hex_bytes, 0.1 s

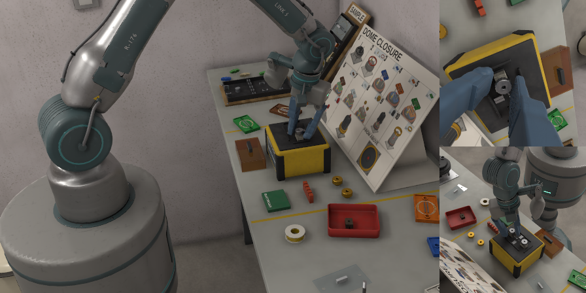R 120 688 1141, -18 98 11, -85 -21 48, 27. Camera 806, -6 53 84, 99 10 0

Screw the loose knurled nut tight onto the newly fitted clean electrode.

8217FF7FD7F2896541B20
